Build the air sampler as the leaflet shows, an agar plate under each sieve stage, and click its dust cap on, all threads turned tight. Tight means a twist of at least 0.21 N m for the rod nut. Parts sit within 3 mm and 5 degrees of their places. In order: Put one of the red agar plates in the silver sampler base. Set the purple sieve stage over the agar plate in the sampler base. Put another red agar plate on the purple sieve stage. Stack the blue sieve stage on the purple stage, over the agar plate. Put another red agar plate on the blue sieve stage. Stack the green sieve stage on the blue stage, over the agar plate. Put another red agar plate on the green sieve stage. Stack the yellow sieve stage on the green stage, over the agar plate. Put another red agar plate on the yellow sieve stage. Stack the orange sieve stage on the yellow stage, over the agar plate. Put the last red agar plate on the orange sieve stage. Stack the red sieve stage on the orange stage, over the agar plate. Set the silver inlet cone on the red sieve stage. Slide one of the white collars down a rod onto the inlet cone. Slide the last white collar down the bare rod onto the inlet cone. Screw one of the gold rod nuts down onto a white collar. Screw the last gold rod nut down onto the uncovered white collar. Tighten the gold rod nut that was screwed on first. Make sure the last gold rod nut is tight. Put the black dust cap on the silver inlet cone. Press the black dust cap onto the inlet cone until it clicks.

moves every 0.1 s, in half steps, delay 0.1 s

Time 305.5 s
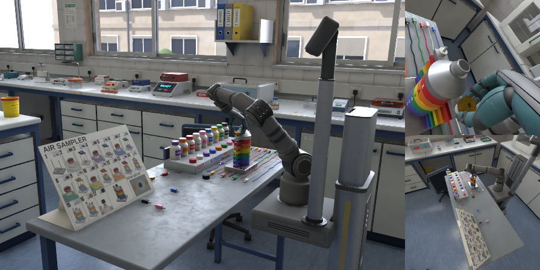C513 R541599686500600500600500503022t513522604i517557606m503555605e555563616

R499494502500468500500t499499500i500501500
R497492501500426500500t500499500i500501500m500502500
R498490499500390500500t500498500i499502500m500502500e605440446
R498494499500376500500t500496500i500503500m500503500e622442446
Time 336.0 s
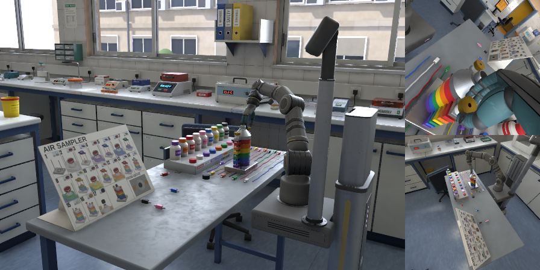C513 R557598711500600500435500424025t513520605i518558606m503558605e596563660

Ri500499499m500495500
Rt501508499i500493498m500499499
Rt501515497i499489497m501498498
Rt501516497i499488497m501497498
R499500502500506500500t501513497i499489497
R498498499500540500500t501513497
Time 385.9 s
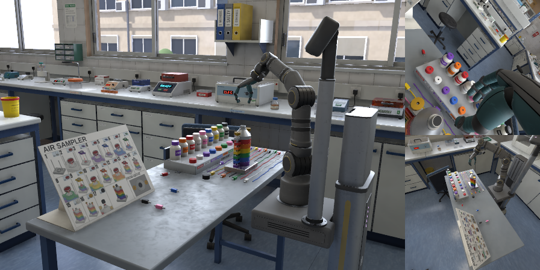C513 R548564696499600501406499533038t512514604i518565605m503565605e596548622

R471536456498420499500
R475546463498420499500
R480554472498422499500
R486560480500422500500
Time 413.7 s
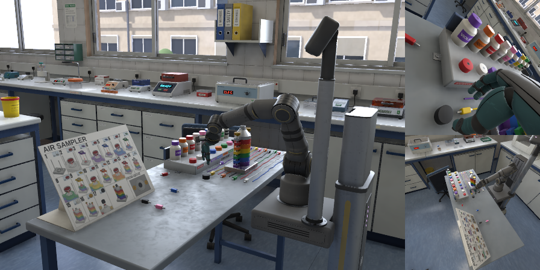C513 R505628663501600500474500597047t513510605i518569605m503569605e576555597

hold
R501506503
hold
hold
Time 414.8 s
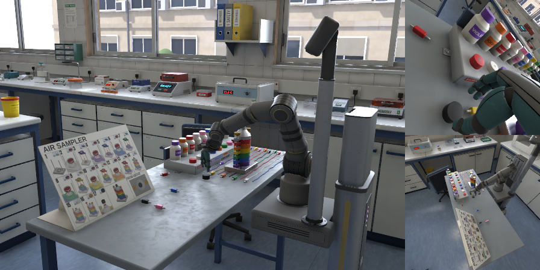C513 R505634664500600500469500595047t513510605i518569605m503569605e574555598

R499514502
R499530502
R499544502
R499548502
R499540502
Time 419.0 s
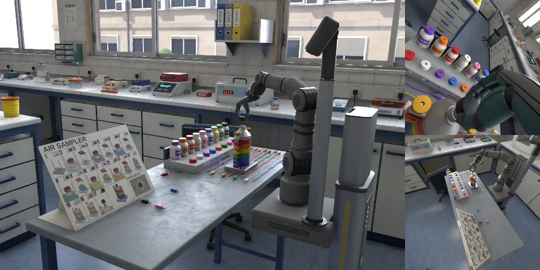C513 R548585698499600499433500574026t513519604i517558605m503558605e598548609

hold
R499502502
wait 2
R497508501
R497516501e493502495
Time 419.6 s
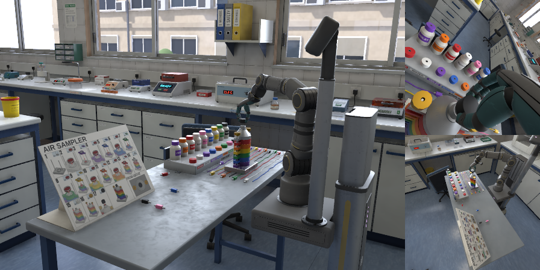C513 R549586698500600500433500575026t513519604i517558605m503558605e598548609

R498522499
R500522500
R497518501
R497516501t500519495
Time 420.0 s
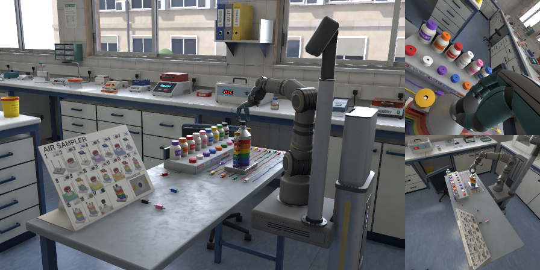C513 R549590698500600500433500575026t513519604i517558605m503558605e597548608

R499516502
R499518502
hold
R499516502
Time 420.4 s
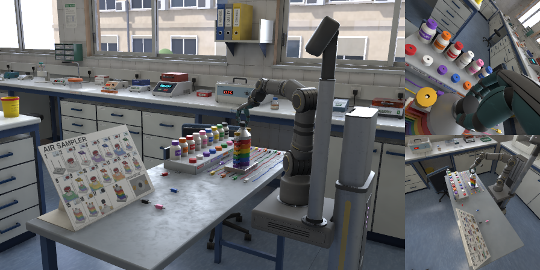C513 R549591698499600501433499575026t512518604i517557605m503557604e597548608

hold
hold
R499500504
R499486504
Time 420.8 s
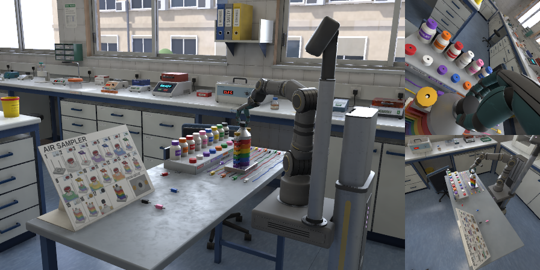C513 R549591698499600501433499575026t512518604i517556605m503557604e597548608

R499486504
hold
hold
hold
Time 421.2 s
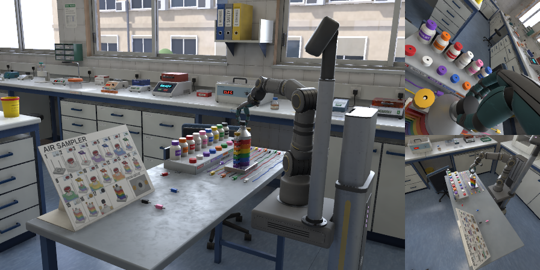C513 R548589698500600500433500575027t511518604i517557605m503558605e597548609

R497500501499500497500
R496502501498500495500
R495504502498500495500
R497508503
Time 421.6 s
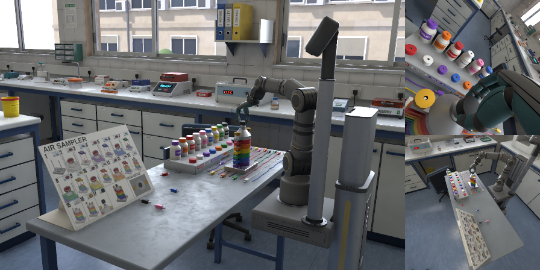C513 R548590698502600499433502575027t511518604i517557605m503558605e597548610

R499508502
R500508500
Rt503520495i500488497
hold
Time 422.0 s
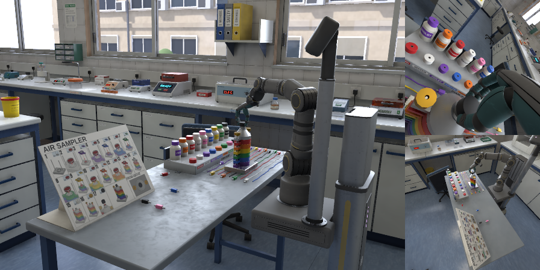C513 R548591698502600499433503575026t511518604i518557605m503558605e597548610

hold
R499504502
R499508502
R499512502
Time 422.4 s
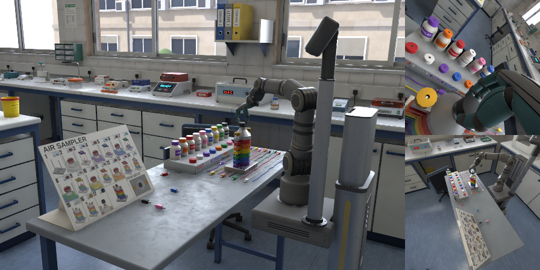C513 R548592698502600499433502575026t512519604i518557605m503558605e597548610

R499512502
hold
R499504502
hold
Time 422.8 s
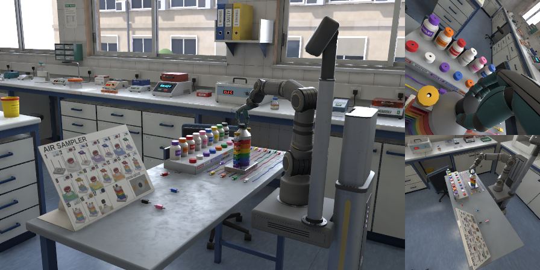C513 R548593699502600499433503575026t512519604i518557605m503558605e597548610

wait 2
Rt501510498i499494498m500497499
R500498500t499500500i500499500m500499500
R500496500t500499500i500501500m500501500
R499494502t500499500i500502500m500502500
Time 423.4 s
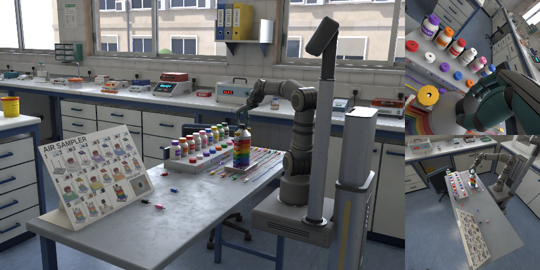C513 R548593699502600499433503575029t511517605i518558606m503559605e597548610

R501488503t501498500i500502500m500502500
R505482504501500503500t501498500i500503500m500503500
R508478503t501493500i500509500m500508500
R508476503503500503500i500510500m500508500
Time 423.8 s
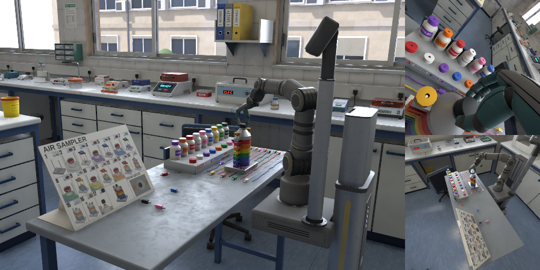C513 R548591699502600499433502575033t512515605i518560606m503562605e597548610

R503484503
R501492503i499503500
hold
hold
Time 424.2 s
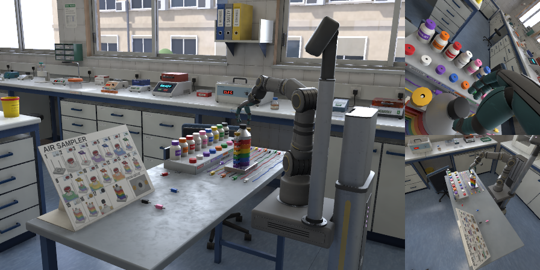C513 R549588699500600500433500575047t513509605i518570606m503569605e597548609

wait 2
Rt513505501i501508499m500504501
Rt536525494i502524495m500515502
Rt545545481i504540485m500535497
Rt531558466i504539478m501546486
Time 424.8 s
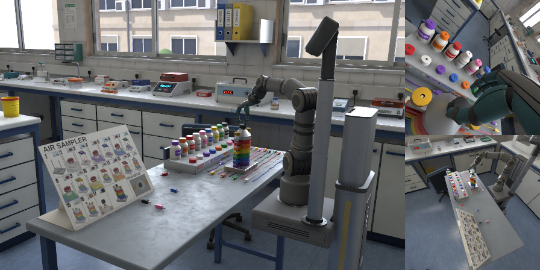C513 R549588699500600500433500575048t548530600i520594601m503587607e597548609

Rt500557462i503524483m501537483
Rt488537474i501511490
Rt490516489i500504496m500509492
Rt497501500i497493507m500499500
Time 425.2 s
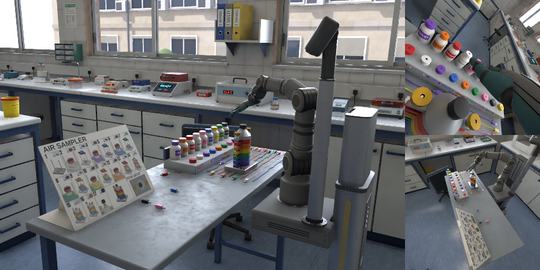C513 R549588699500600500433500575025t553583564i522618584m504623591e597548609

Rt496489508i492468521m499470514
Rt489477511i492441523m500428505
Rt479467506i496436513m501423475
Rt473464496i500453501m502448461
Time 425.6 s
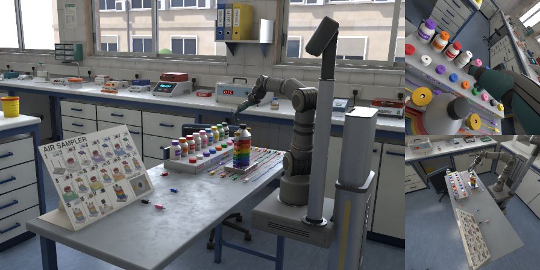C513 R549588699500600500433500575000t539564574i513565608m504555595e597548609

hold
Rt488484497
Rt494494498i500497499m500499494
Rt497497498i500497499
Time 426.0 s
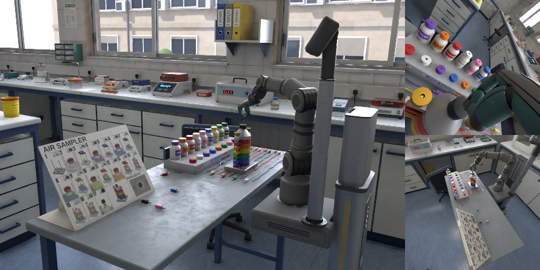C513 R549588699500600500433500575000t520539569i514542605m505537566e597548609

R499506502
R499512502
R499514502i500499500
R499514502
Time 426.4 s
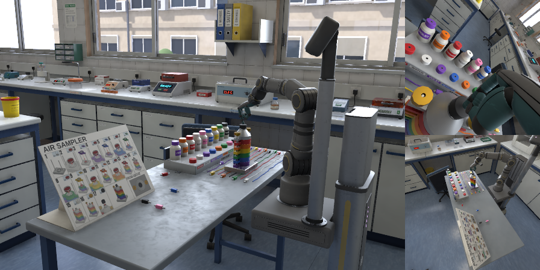C513 R549589699500600500433500575000t518537567i515539604m505537562e597548609

R499516502i500499500
R499520502i500502501
R500524500
R500526500
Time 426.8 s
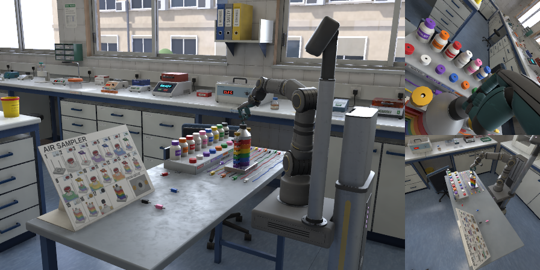C513 R549590699499600501434499575000t518537567i515537604m505537562e597548609

R500526500496500499500i499504501
R500526500
Ri499506502
R500522500i498508503
R500514500t500501500
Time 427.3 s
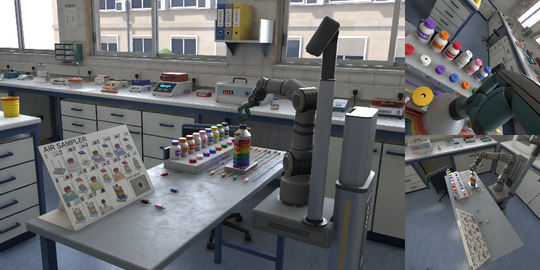C513 R549590699499600501434499575000t518536568i515537603m505537562e597548609

R500504500i499506502
R500496500
R499488502
R499488502i499505501
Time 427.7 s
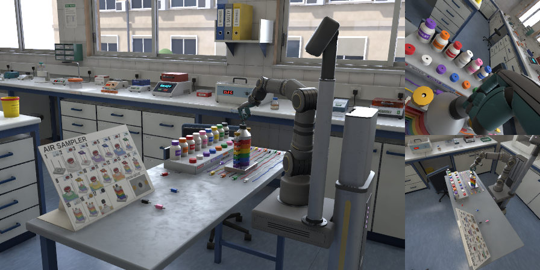C513 R549590699500600500434500575000t518537568i515540604m505537562e597548609

Ri500499500
Ri500498499
hold
Ri500499500
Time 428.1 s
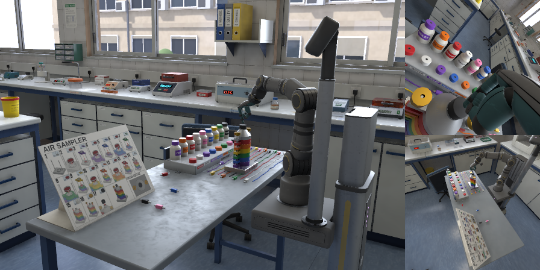C513 R549588699500600500434500575000t518537568i514541605m505537562e597548609

hold
Rt500500507i499507502m500500504
Rt498493524i499523503m499501517
Rt496472535i501534502m499519535
Rt496457528i503538498m499546537
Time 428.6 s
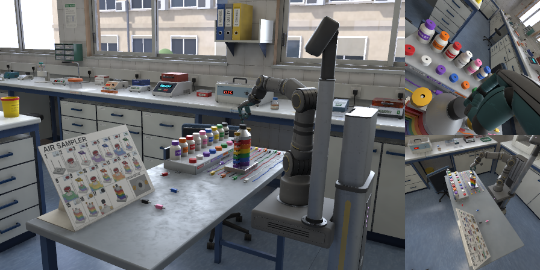C513 R549588699500600500434500575000t517535584i513555608m504536574e597548609

Rt497462513i503527497m499545524
Rt499476500i502515497m499530507
Rt499490498i502506499m500516500
hold
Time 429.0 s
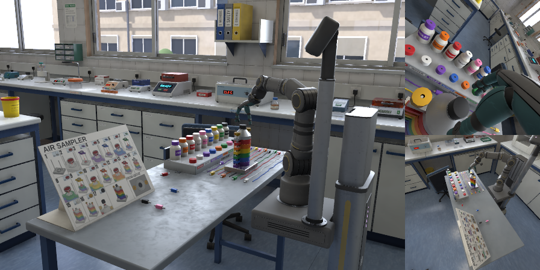C513 R549588699500600500434500575077t513494605i516587605m503581606e597548609

Rt500498499
R497508501t500508501i500495501m500494500
R494524500t500514501i500490501m500489500
R494532500t500515501i500490500m500489500
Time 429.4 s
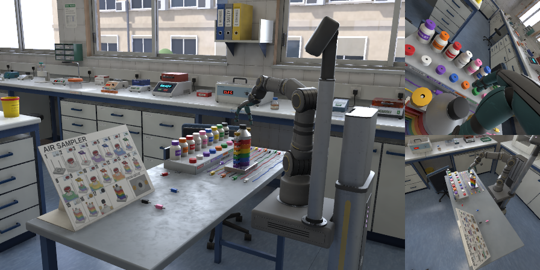C513 R549589699500600500434500575077t513495604i518584606m504585606e597548609

R496528501t500512500i500493499m500489500
R498516499t500505500i500493499m500489500
Rt500505500i500496500m500495500
Ri500496500m500495500
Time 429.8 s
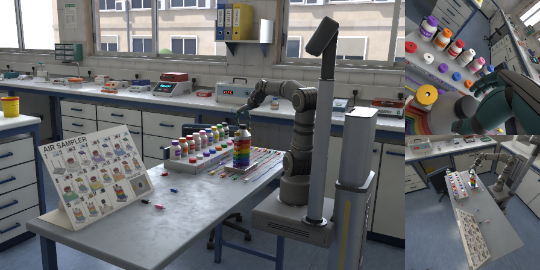C513 R549593699500600500434500575051t513508605i517573605m504571606e597548609

R499500502t500499500i500499500m500499500
Rt500504500i500497500m500497499
Rt500501500i500499500
Rt500504500i500495500m500495500
Rt500504500m500495500
Ri500495500m500495500
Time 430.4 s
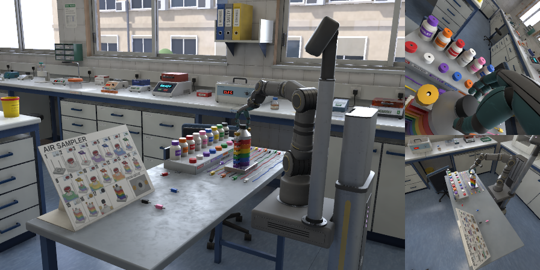C513 R549593699500600500434500575044t513511605i517569606m504567605e597548609

Rt500504500i500495500m500495500
Rt500504500i500495500m500495500
Rt500504500i500494500m500495500
Rt500505500i500494500m499500500
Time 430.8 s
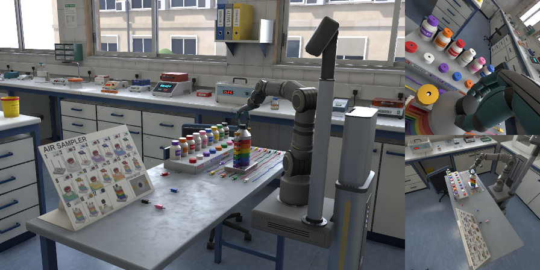C513 R549593699500600500434500575031t513517605i517561606m504560605e597548609

Rt500502500i500494500m500501500
Rt500504499i500497499m500498499
hold
Rt500504499
R499496502
hold
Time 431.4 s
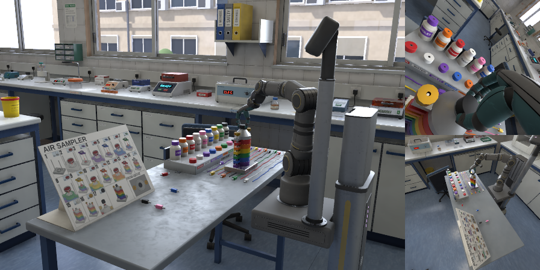C513 R549593699500600500434500575029t513518605i518560605m503560605e597548609

R499496502
hold
Rt500505499i500497499
Rt500506499i500496499
hold
R500496500t500503500i500498500
Rt500501500i499500500m500499500
R499494502t500499500i500501500m500501500
Rt500498500i500502500m500502500
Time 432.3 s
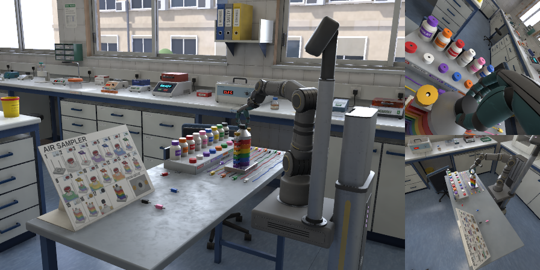C513 R549593699500600500434500575029t513518605i518560605m503560605e597548609

R499488502t500497500i500502500m500503500
R500474500t500497500i500503500m500503500
R502450494t500493500i500508500m500508500
R510420484t500488500i500513500m500512500
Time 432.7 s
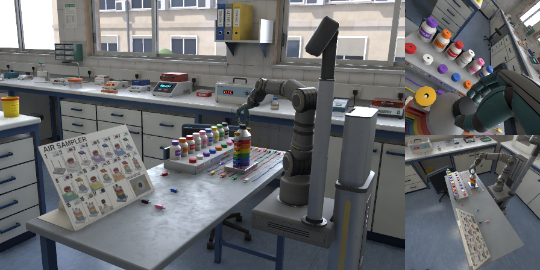C513 R549590699500600500434500575036t513514605i518563605m503564605e597548609

R521406465t500484500i500516500m500516500
R539412440t500483500i500517500m500517500
R546434425t500485498i500514498m500515499e509516435
R546462427
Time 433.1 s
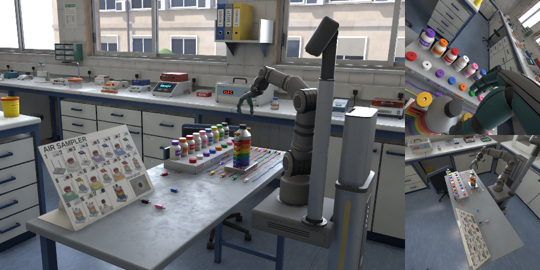C513 R552576693500600500434500575070t512498605i518581606m503580606e598549605

R532484446m500505500
R517496470
hold
hold
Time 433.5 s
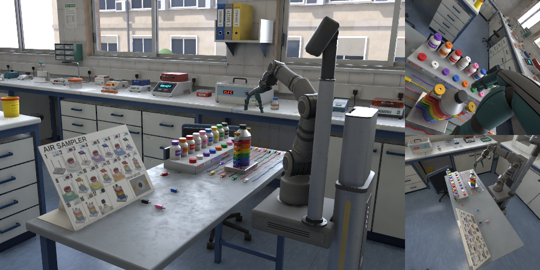C513 R559571682500600500433500575081t512490603i518585605m503590605e600552595

hold
hold
hold
hold
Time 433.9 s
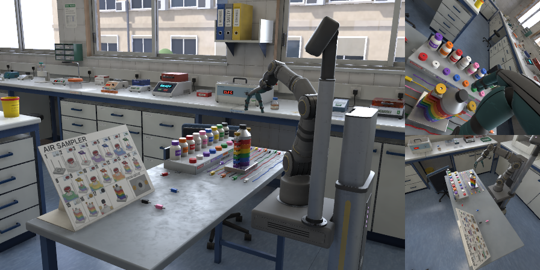C513 R559571682500600500434500575081t512489603i518585605m503590605e600552595

hold
hold
hold
hold
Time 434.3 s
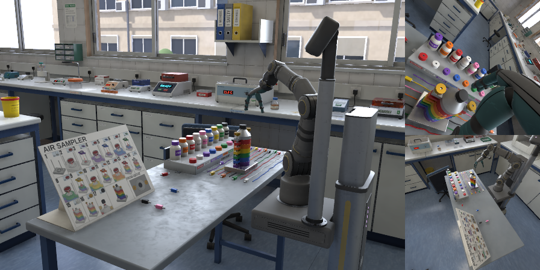C513 R559571682500600500434500575081t512489603i518585605m503590605e600552595

hold
hold
hold
hold
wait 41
done
